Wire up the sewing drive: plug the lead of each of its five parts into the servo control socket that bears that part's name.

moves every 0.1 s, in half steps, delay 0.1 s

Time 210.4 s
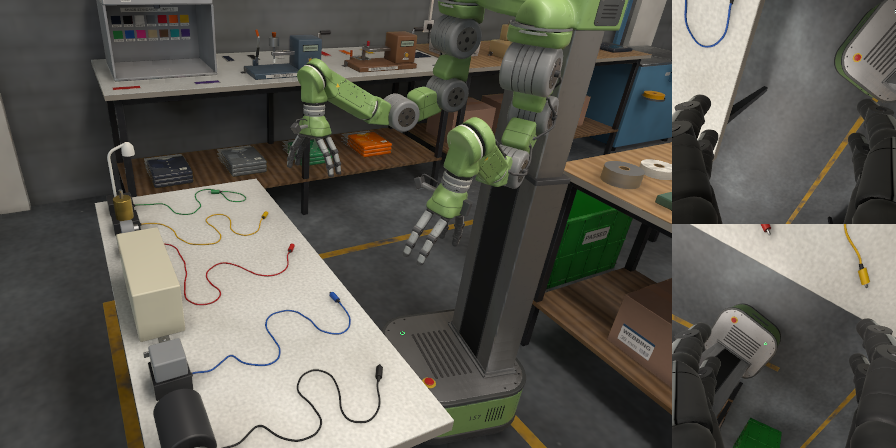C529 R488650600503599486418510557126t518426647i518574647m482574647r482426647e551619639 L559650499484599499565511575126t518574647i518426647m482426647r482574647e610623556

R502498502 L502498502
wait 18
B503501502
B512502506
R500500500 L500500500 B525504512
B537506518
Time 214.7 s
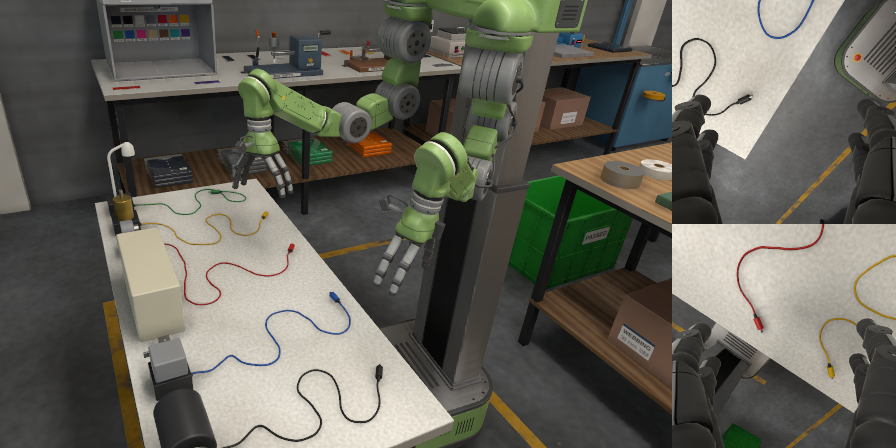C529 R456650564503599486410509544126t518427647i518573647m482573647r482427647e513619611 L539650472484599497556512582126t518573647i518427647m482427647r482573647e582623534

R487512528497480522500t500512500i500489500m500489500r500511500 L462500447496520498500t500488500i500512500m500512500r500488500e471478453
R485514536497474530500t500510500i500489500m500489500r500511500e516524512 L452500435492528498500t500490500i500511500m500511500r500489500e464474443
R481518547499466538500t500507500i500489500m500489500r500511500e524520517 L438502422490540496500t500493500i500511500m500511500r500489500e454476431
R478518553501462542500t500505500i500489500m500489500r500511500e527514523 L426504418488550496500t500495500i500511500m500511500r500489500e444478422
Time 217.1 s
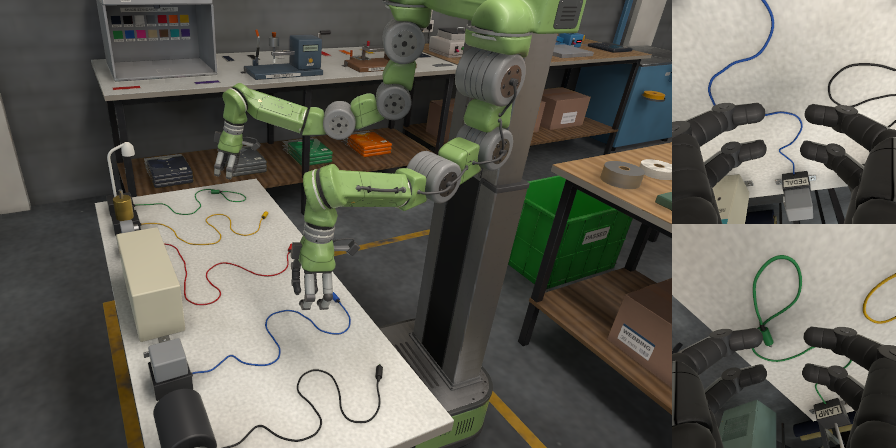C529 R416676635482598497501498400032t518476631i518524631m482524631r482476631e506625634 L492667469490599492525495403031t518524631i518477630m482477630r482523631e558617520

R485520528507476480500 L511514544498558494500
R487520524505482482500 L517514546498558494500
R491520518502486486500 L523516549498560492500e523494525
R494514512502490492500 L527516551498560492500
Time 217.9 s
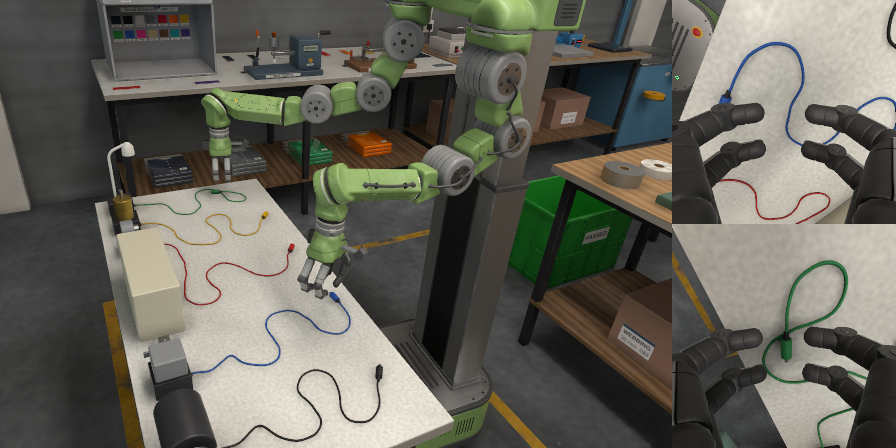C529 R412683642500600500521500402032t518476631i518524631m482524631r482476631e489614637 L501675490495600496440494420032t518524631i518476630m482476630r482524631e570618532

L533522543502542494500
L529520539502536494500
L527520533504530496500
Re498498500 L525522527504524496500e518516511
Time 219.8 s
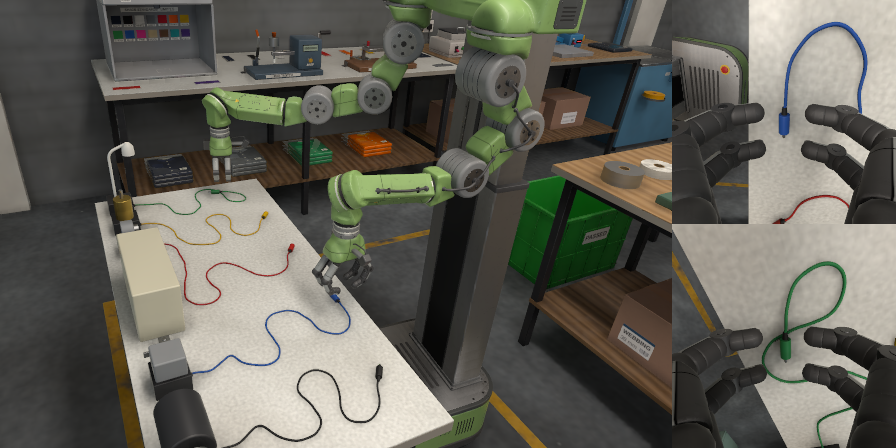C529 R413683642500600500520500402032t518476631i518524631m482524631r482476631e490615637 L510683502500600500415500447032t518524631i518476630m482476630r482524631e579622538

R494520498 L500524502t500494498i500507497m500507497r500493497
R492532496t500505500i500495500m500495500r500505500 L500538502t500497500i500502500m500502500r500498500
R492538496t500503500i500497500m500497500r500503500 L500544500500498500500t500499499i500503499m500503499r500497499
R494540496t500499499i500497499m500497499r500503499 L502542500t500494497i500510496m500510496r500490495
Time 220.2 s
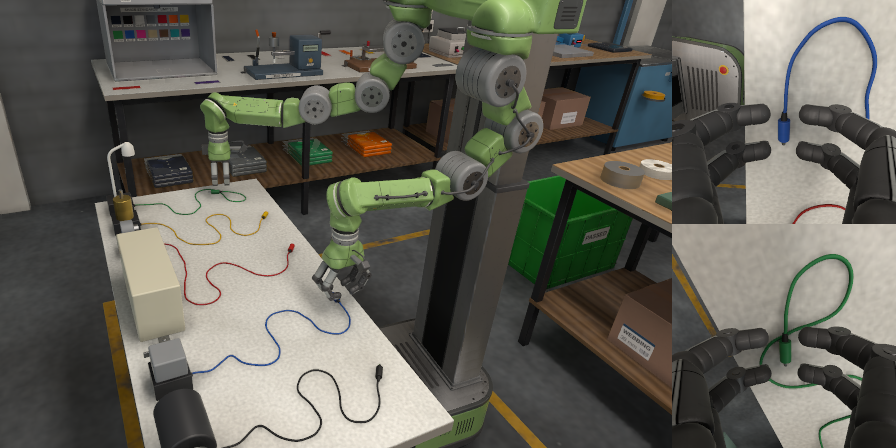C529 R411688642500600500521500402022t518481631i518519631m482519631r482481631e488615637 L510688502500600500415500447022t518519630i518481629m482481629r482519630e579623538

R496536498t500504497i500490495m500490495r500510495 L502536500t500501500i500501500m500501500r500499500
R498528500t500499500i500499500m500499500r500501500 L502530500t500496499i500507498m500507498r500492498
R500522500t500504499i500494498m500494498r500506498 L502522500t500501502i500498503m500498503r500502503
R504516500t500500502i500504503m500504503r500496503 L502514500t500497501i500502502m500502502r500498502
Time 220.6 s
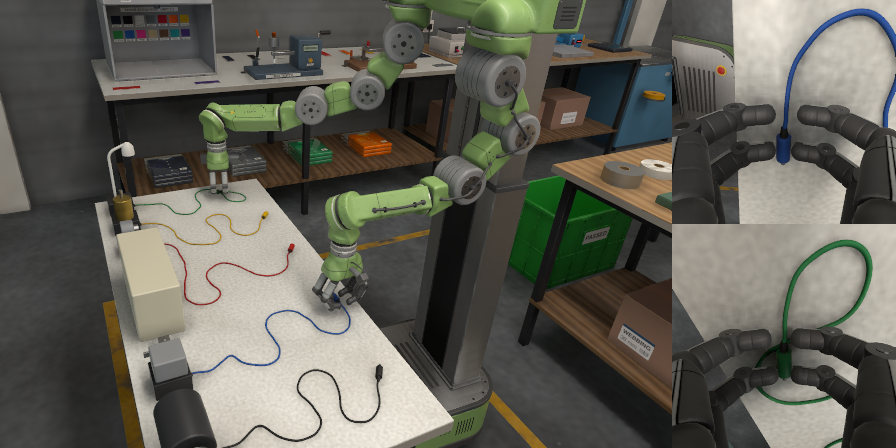C529 R410696641500600500520500402016t518482630i518514629m482514629r482486629e485616637 L510696502500600500416500446013t518516629i518487628m482487628r482513628e578626538

R510506502t500500501 Lt500497502i500502503m500497503r500503503
R514502502m500505502r500495502 Lt500495501i500504501m500498501
R512500502 Lt500495501i500504501
R510500500i500501500m500501500 Lt500495500i500505500r500501500
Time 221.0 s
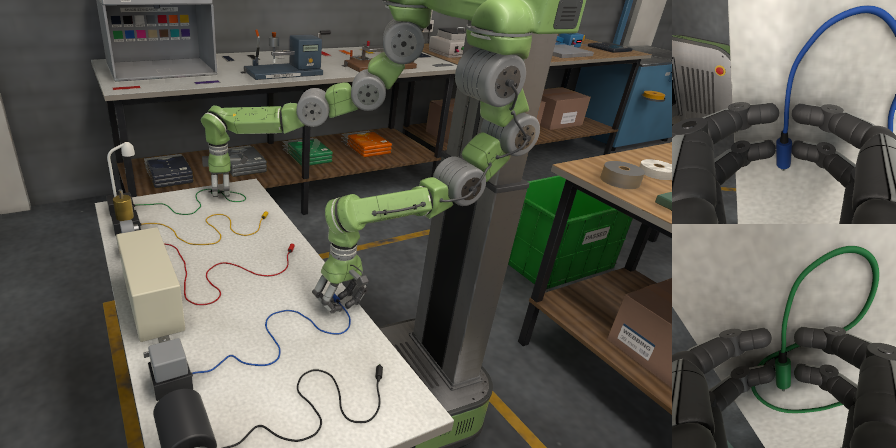C529 R411697642500600500520500402018t518483631i518517631m482517631r482483631e487617637 L510697502500600500416500446006t518512631i518489631m482484631r482515631e578627538

Lt500496500i500505500
Lt500496500i500505500
Lt500496500i500506500
Rt500506500i500495500m500495500r500505500 Lt500496499i500506499
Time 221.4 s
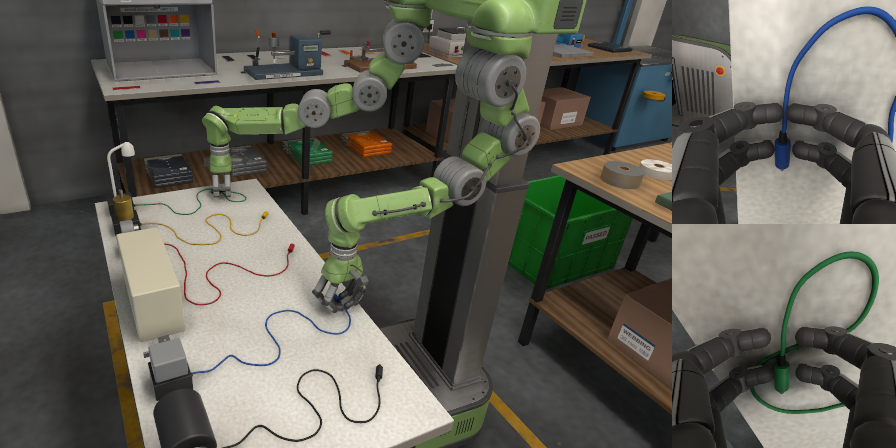C529 R412697642500600500521500402019t518482631i518517631m482518631r482482631e487618637 L510697502500600500416500446000t518509632i518492632m482484630r482516631e578627538

Lt500498499i500507499
Ri500495500m500495500r500505500 Lt500493494i500513491m500511494r500489494
Rt500503500i500495500m500495500r500505500 Lt500486488i500522482m500521487r500479487
Rt500503500i500495500m500499500r500500499 Lt500480483i500528473m500527480r500473480
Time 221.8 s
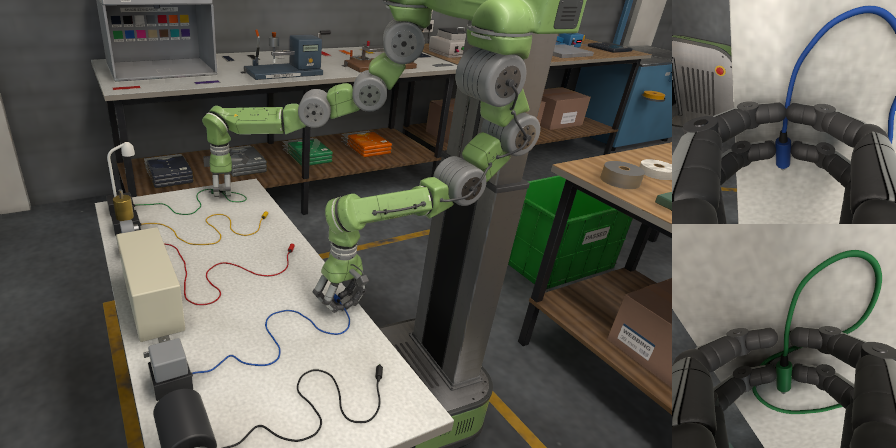C529 R412697642500600500520500402008t518488631i518512631m482513631r482486631e487618637 L510697502500600500416500446000t518508631i518495631m482488628r482512628e578627538

Rt500503500i500495500r500500499 Li500527476m500525483r500476483
Rt500503500i500494499m500500499r500500499 Lt500482487i500526478
Rt500504500i500494499m500500499 Lt500483487
Ri500494499 Lr500476483
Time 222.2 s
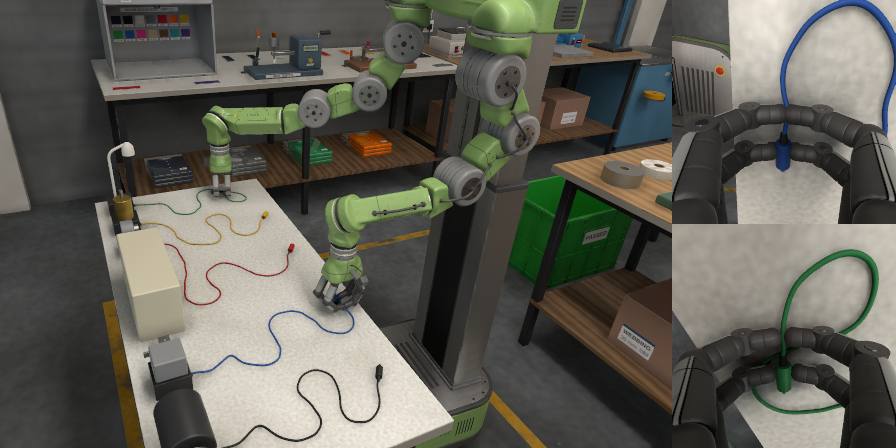C529 R412697642500600500520500402000t518491631i518508631m482514631r482485630e487618637 L510697502500600500416500446000t518506630i518496630m482488628r482512628e578627538

Rt500504499i500494499
Rt500503497i500493496m500494497r500505498
Rt500511492i500482487m500482490r500517491
Rt500517485i500473477m500474481r500526482
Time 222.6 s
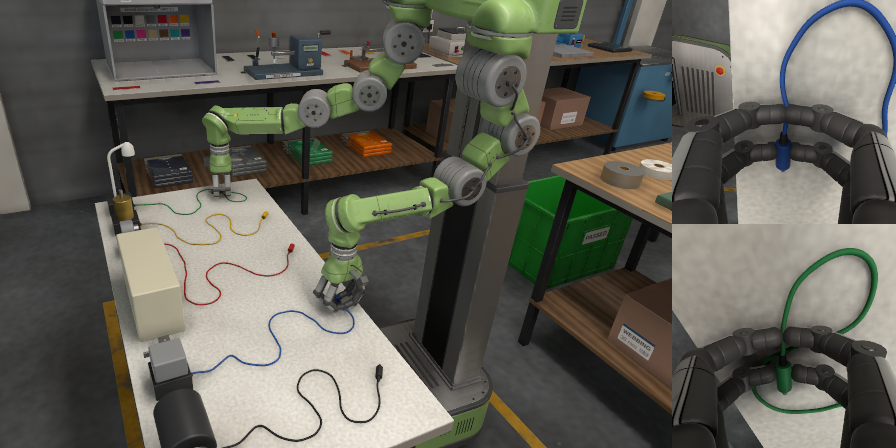C529 R412697642500600500520500402000t518492631i518506631m482511630r482486630e487618637 L510697502500600500416500446000t518506630i518496630m482488628r482512628e578627538

Rt500519485i500472475m500473480r500527480
R502498500r500527480
Ri500474478r500527481
hold
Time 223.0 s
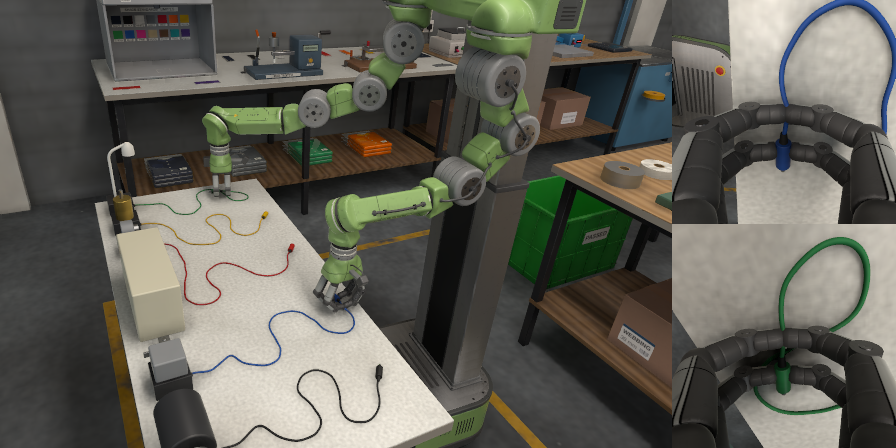C529 R412697642500600500520500402000t518494629i518505630m482510629r482487629e487618637 L510697502500600500416500446000t518506630i518496630m482488628r482512628e578627538

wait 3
L502496500
L502494500
L502488500
L502482500
R502496500 L502474500
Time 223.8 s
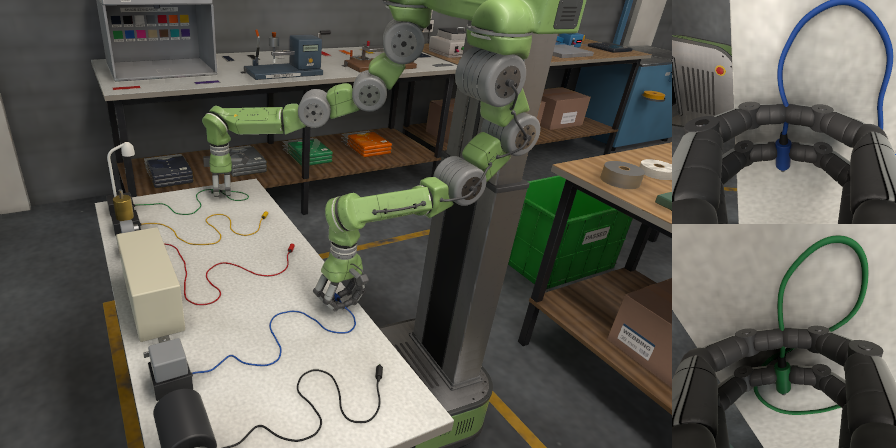C529 R412697642500600500520500402000t518495629i518504630m482510629r482487629e487618637 L510695502500600500416500446000t518506630i518496630m482488628r482512628e578626538

R502492500 L502470498
R502486500 L502470498
R502478500 L502476500
R502472500 L502484500
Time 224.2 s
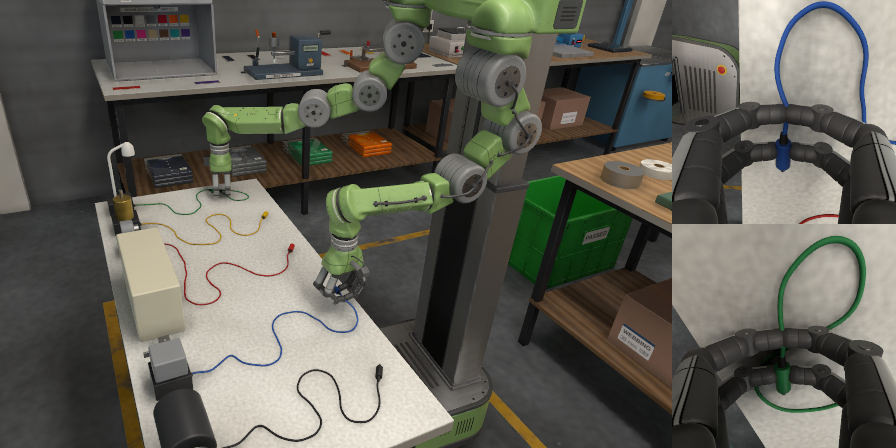C529 R412695642500600500520500402000t518495629i518504630m482510629r482487629e488617637 L510690502500600500416500446000t518506630i518496630m482488628r482512628e579624538

R504468500
R504470500
R502476498
R502484498 Lr500475483
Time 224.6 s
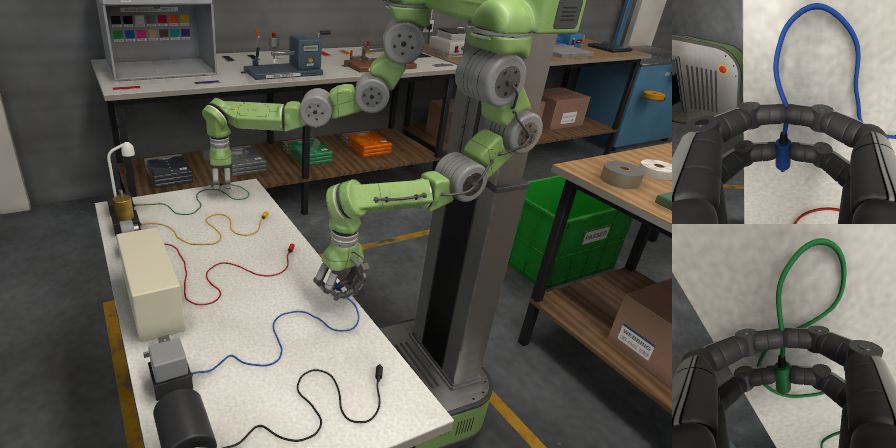C529 R412690642500600500520500402000t518495629i518504630m482510629r482487629e489617637 L510688502500600500416500446000t518506630i518496630m482488628r482512628e579624538

R502490500
R502496500
R502498500 Lt500482486
hold
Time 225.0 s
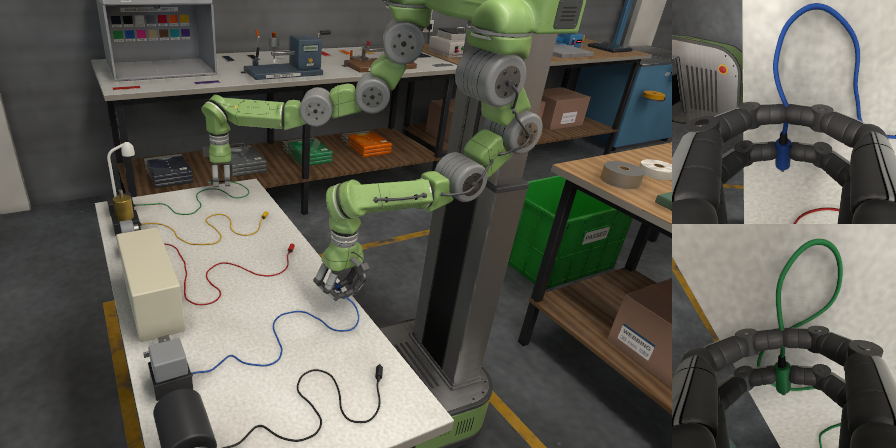C529 R412688642500600500520500402000t518495629i518504630m482510629r482487629e489616637 L510688502500600500416500446000t518506630i518496630m482488628r482512628e578624538

hold
hold
hold
hold
hold
hold
Li500527478
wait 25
R508492496500498508500 L488490494500490502500
R516482492500496516500 L472480489500482506500
R530474489501494524500 L462470495498472510500
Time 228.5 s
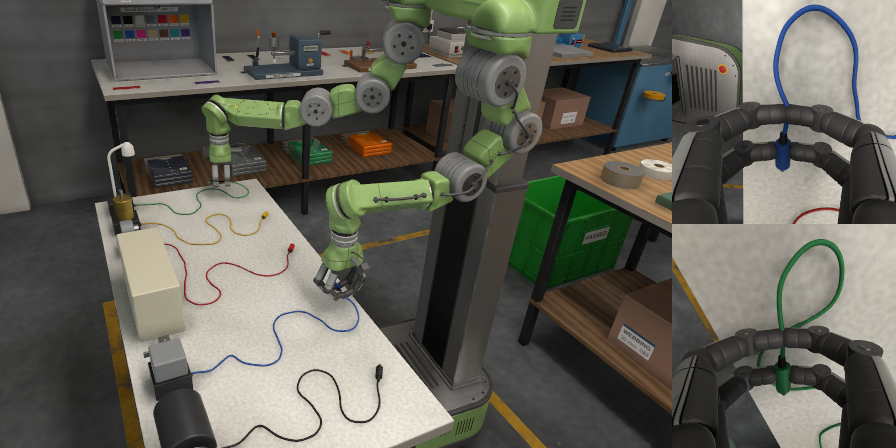C529 R412688641497600500521501402000t518495629i518504630m482510629r482487629e493619636 L508687501499600500418499443000t518506630i518496630m482488628r482512628e577624537

R538466485501492532500 L462464507498462514500
R551462479503490538500 L463458529499452518500
R561460474503488540500 L467458547501446520500
R569462470503486538500 L470462559503444520500
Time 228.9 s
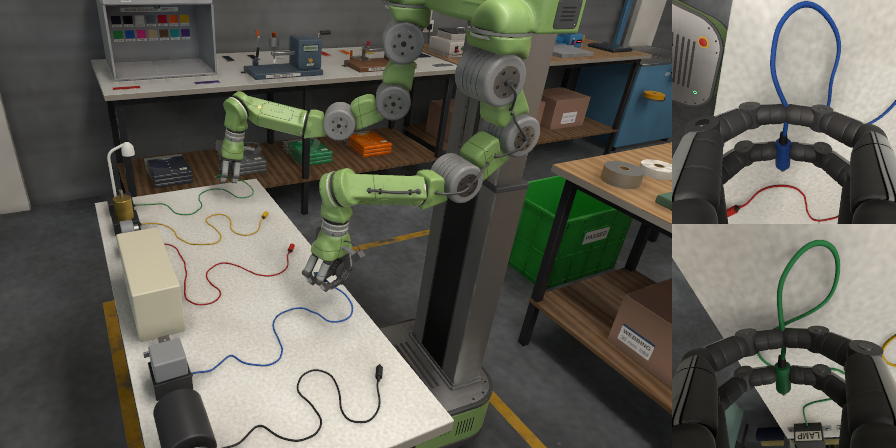C529 R420681638474596501526508404000t518495629i518504630m482510629r482487629e517630634 L499680504489599497438491422000t518506630i518496630m482488628r482512628e577625538

R571468468503484532500 L474468561507444522500
R567478470505484522500 L474476559511444522500
R559486472504486514500 L476484555513442522500e524510511
R551496475504488506500 L478488553515444522500
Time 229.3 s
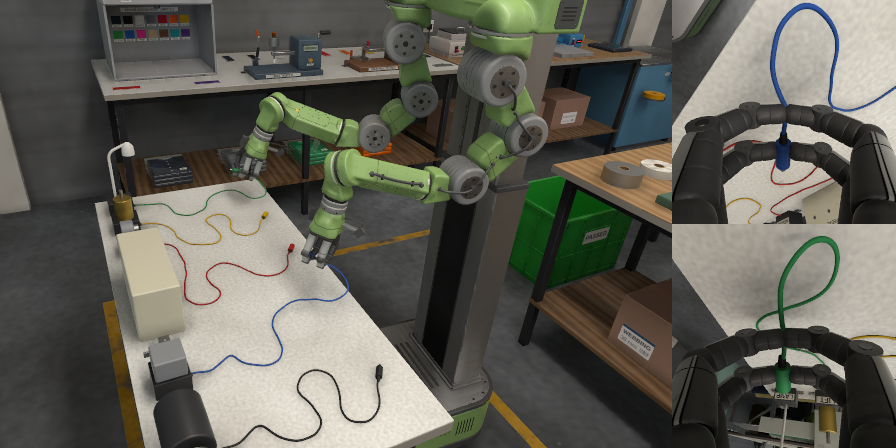C529 R433675632455589500534517407000t518495629i518504630m482510629r482487629e539635633 L493674517476597495475489404000t518506630i518496630m482488628r482512628e582628541

R543502481502490500500 L483494552517446521500
R532506485502492496500t500516488 L489498548519450519500
R522504491500494496500 L493502544520454517500
R512502494 L497506538520460515500
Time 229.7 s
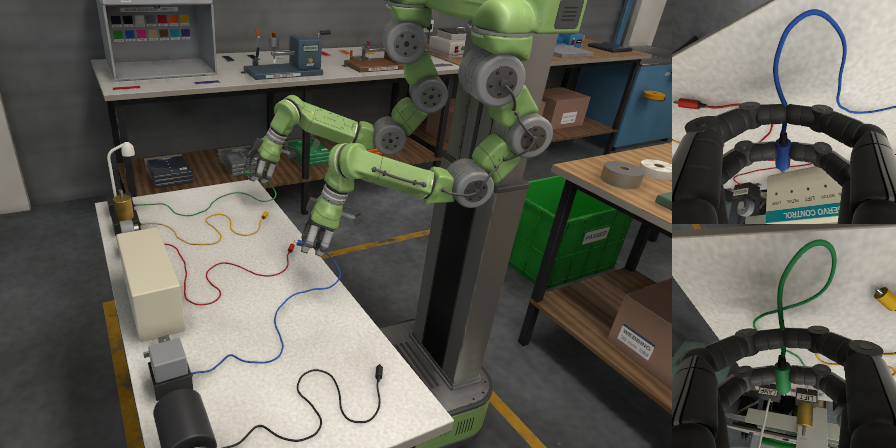C529 R441675628455589498539518410000t518495629i518504630m482510629r482487629e545635633 L489673527465593495513499401000t518506630i518496629m482488628r482512628e587631542

L497508532518466513500
L499508526516472510500
L501508522514478508500
L502506516510484506500
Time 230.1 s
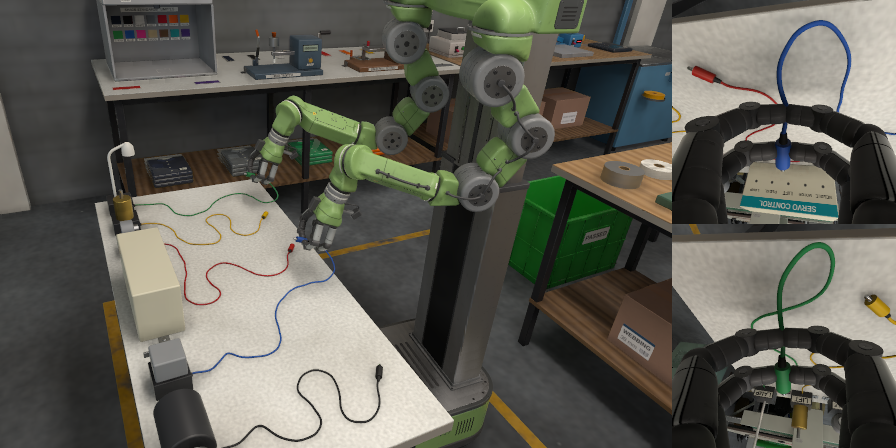C529 R442675628455589498540518410000t518495629i518504630m482510629r482487629e545635633 L488674533458591497535513407000t518506630i518496629m482488628r482512628e590633542

L504506512506488502500
L502502506504494502500
hold
hold
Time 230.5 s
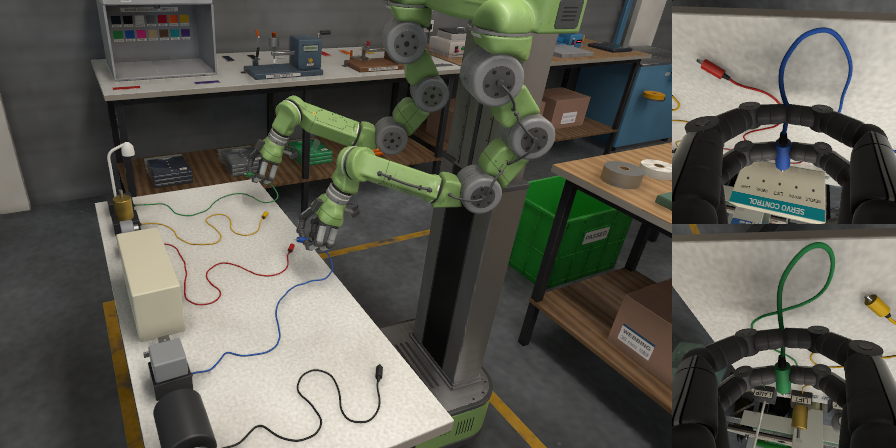C529 R442675628455589498540518410000t518495629i518504630m482510629r482487629e545635633 L488675535457590497541517410000t518506630i518496629m482488628r482512628e591633542

hold
B502500500
B509500500
L502498500 B521499500
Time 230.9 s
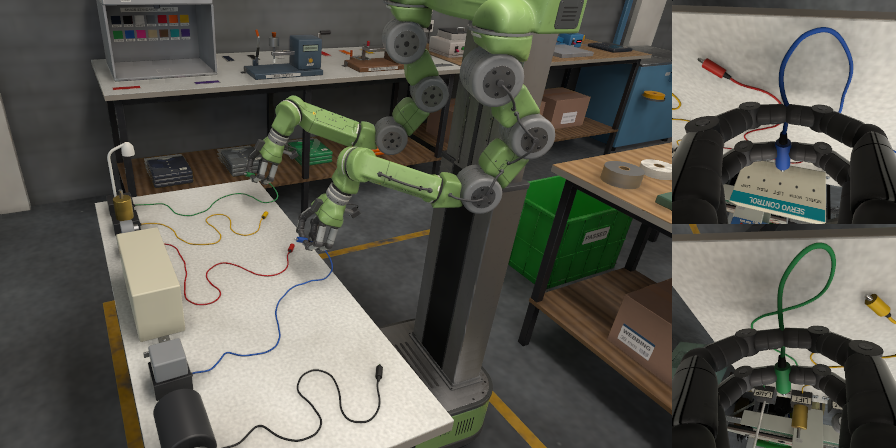C529 R441675627455589498540518410000t518495629i518504630m482510629r482487629e545635632 L488675535456590498541518410000t518506630i518496629m482488628r482512628e591633542

B534498500
B545498500
B552498500
B556498501
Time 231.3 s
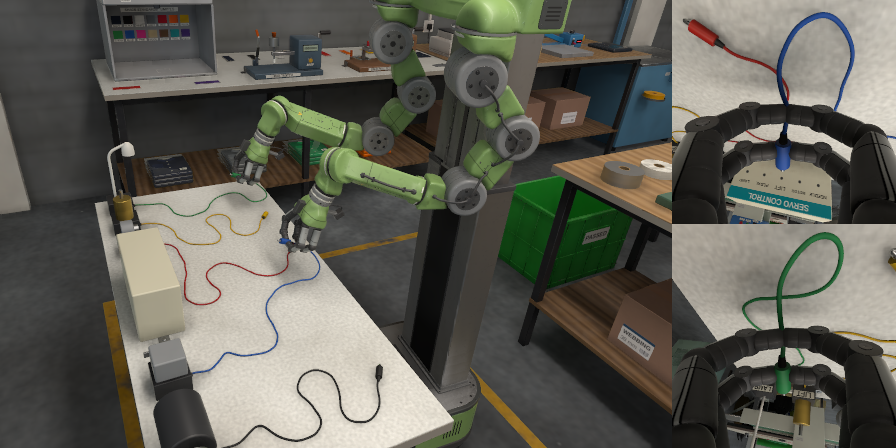C529 R425675621455589498540518410000t518495629i518504630m482510629r482487629e528635626 L472675529456590498541518410000t518506630i518496629m482488628r482512628e574633536

B556497501
B554498500
R506496502500500500500 B547498500
B538499500
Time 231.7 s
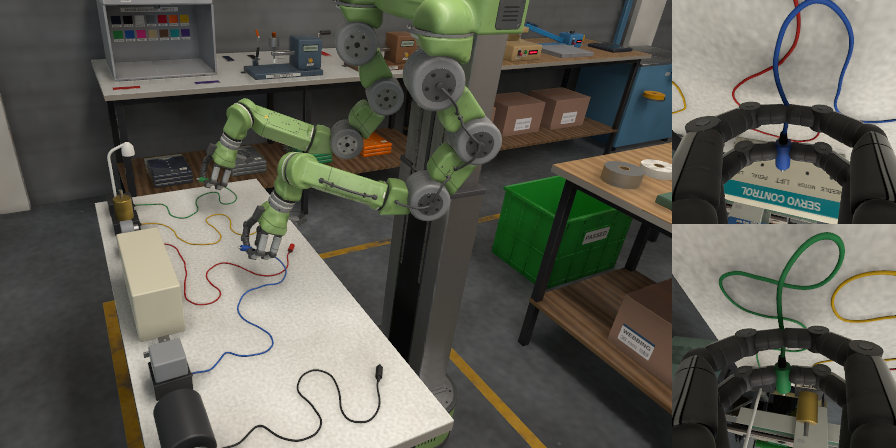C529 R404676613455589498541518410000t518495629i518504630m482510629r482487629e508635618 L451675521457590498541517410000t518506630i518496629m482488628r482512628e554633528

B527499501
B515499500
hold
hold
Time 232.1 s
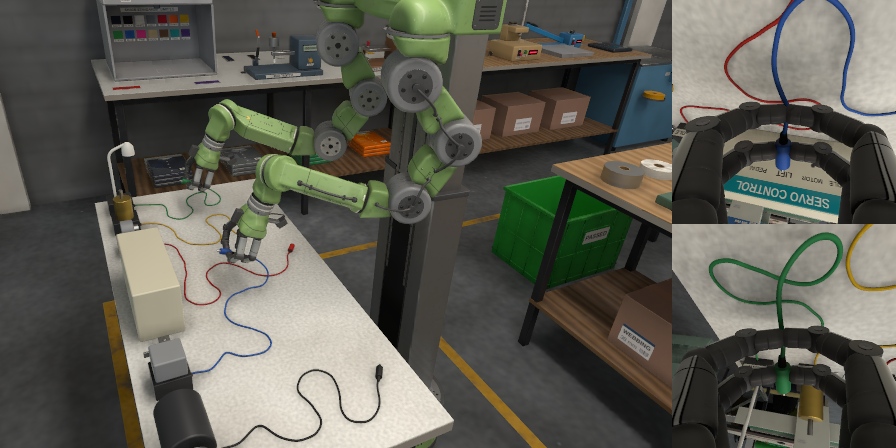C529 R396676611456590498541518410000t518495629i518504630m482510629r482487629e501635616 L443676518457590498541518410000t518506630i518496629m482488628r482512628e547633525

hold
L500500500
hold
hold
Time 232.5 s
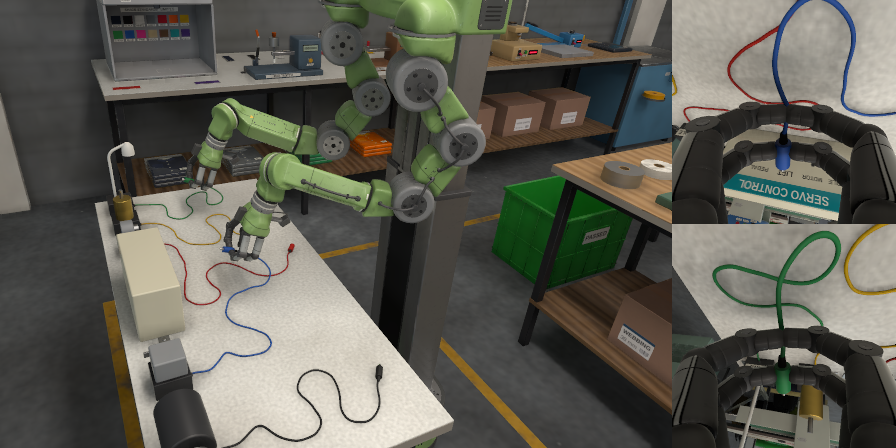C529 R398675611455589498541518410000t518495629i518504630m482510629r482487629e501635616 L445675519456590498541518410000t518506630i518496629m482488628r482512628e547633526

hold
R504498500
hold
hold
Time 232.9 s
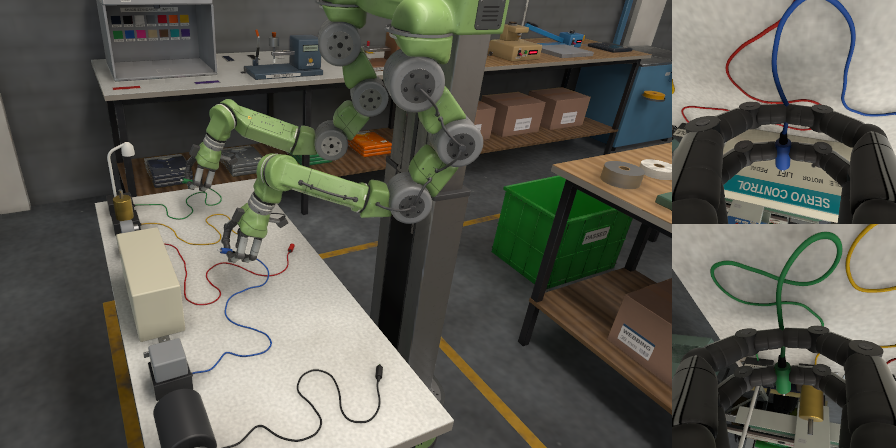C529 R397675611455589498541518410000t518495629i518504630m482510629r482487629e501635616 L444675519456590498541518410000t518506630i518496629m482488628r482512628e547633526

hold
L486496504
L470494511500500496500
L461500523502500486500
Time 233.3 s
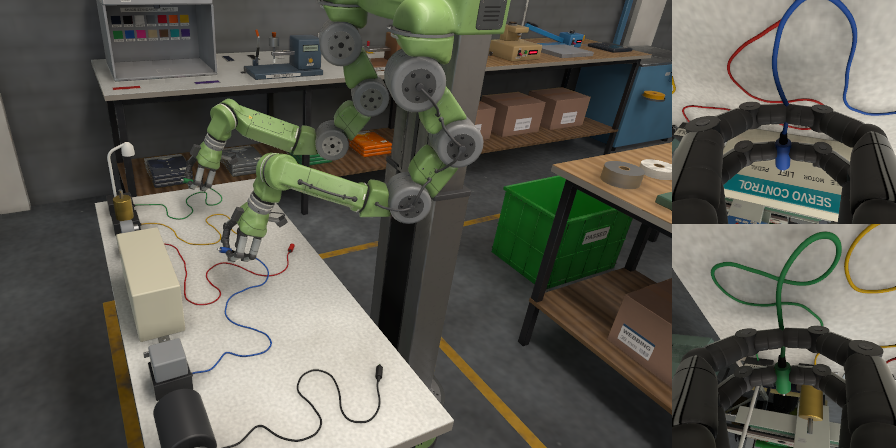C529 R397675611455589498541518410000t518495629i518504630m482510629r482487629e501635616 L441675520457590498541517410000t518506630i518496629m482488628r482512628e544633525

L461510533503500474500
L457516527501500466500
L456520517501500462500
L452522505501500466500
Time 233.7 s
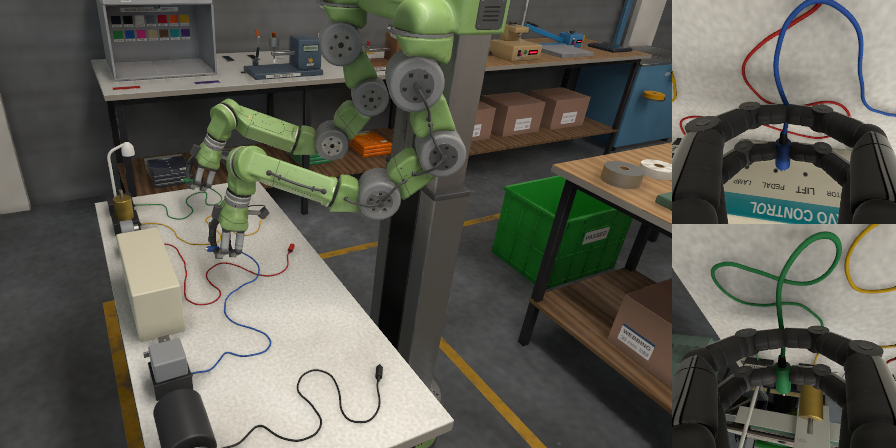C529 R397675611455589498541518410000t518495629i518504630m482510629r482487629e501635616 L434678524475597498544510411000t518506630i518496629m482488628r482512628e529632525

L450520495501500470500
L454518487501500476500
L462514485501500482500
L472514487502500488500
